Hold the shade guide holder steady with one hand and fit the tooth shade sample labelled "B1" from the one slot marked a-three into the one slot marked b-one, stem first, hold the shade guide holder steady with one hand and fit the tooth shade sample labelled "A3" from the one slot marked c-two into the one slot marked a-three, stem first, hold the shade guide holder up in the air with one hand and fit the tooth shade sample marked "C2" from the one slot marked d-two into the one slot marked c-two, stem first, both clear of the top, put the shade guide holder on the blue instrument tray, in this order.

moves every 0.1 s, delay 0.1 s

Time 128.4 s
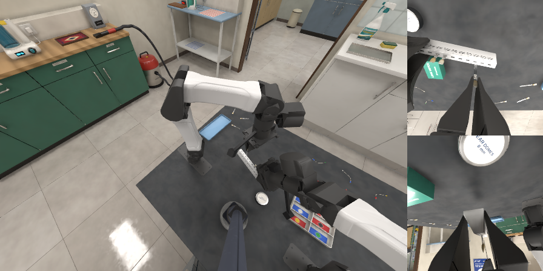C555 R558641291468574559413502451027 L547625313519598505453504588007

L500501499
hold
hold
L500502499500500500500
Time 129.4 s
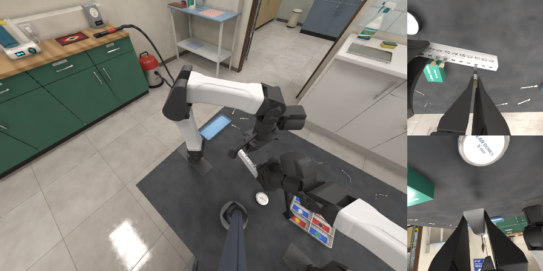C555 R558641291468574559413502451027 L547626312516598506454503589007

L501507499
hold
hold
hold
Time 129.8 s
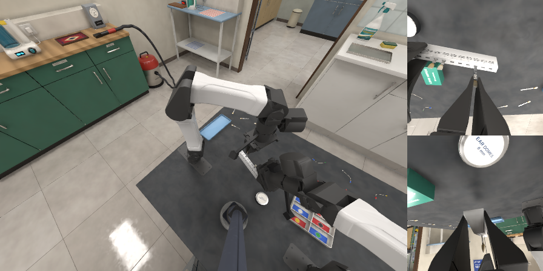C555 R558641291468575558413502451027 L548628312514599506454502589007

L500504499
L500506499499500501500
L500508499499499501500
L500509500499498502500
L500511500
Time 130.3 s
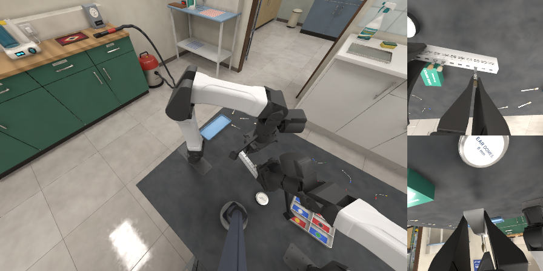C555 R558641291468575558413502451027 L548629312514599505453502588007

L500512500
L500513500
L500512500499498502500
L500512499
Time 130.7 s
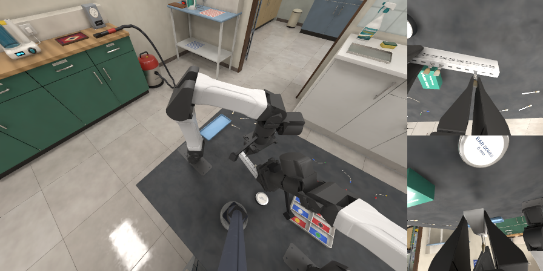C555 R558641291468575558413502451027 L548632312513599505452502588007

L500511499
L500509500
L500506500499499501500
hold
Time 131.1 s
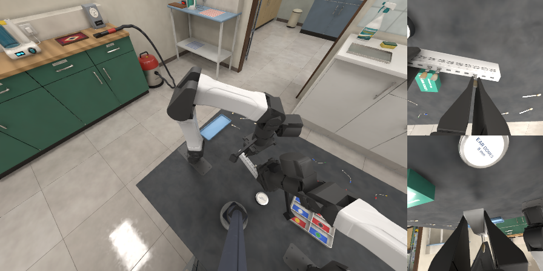C555 R558641291469575558413502451027 L548634312512599505452502588007

hold
L500504500499499501532
hold
hold
hold
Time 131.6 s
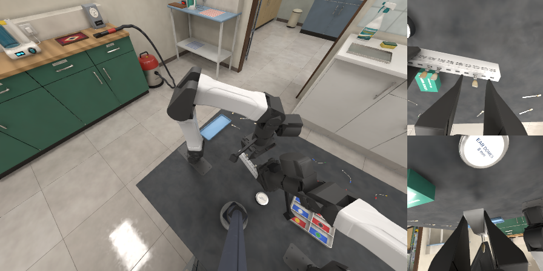C555 R558641291469575558413502451027 L548634312512599505452502587039

R497491507503502501500 L500501501498496502500
R497495508502503501500 L501495504496490502500
R497498511501506501500 L503490509494485503500
R496499515501509501500 L507488514492482502500
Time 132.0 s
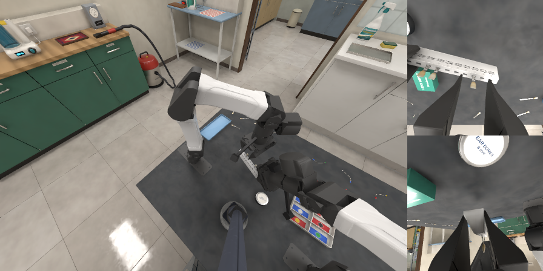C555 R559641291470575559412502453027 L548633313510599503446503584039

R495498518502511501500 L510491518491482502500
R494496520502513501500 L509495520490482503500
R494495520502513501500 L509498521491482504500
R495495519502513501500 L510499521491482504500
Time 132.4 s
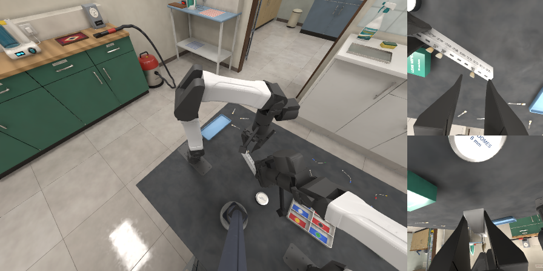C555 R558643295479576561406502466027 L551631320507600494428509569039

R496496518502513501500 L511500521491482505500
R496497517501514501500 L511500520491482505500
R495497518501514501500 L511501520491482505500
R495497519501514500500 L511501520492482505500
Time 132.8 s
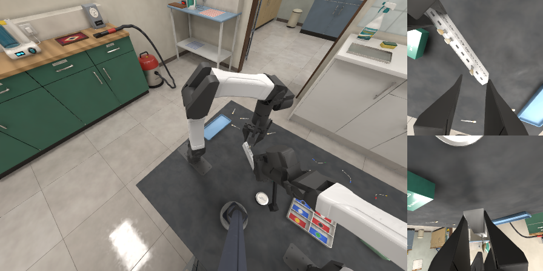C555 R558643300489577563402501481027 L554631327503599486415510552039

R495497520502513500500 L512502521492482506500
R496497520502513500500 L512502521492482506500
R496497519502513501500 L512503520492482506500
R496497519502513501500 L512503518492481506500
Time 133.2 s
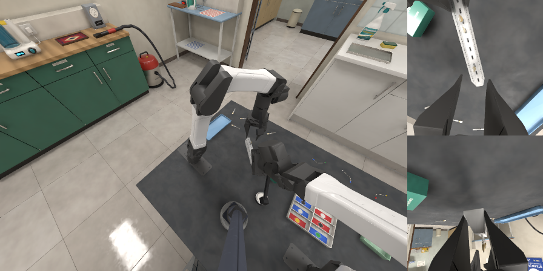C555 R557643305498576564400502494027 L557632333501598479407508535039

R496497517502511501500 L511503515493481506500
R496497513501508500500 L509503511494480506500
R497497510501505500500 L506502508495484505500
hold
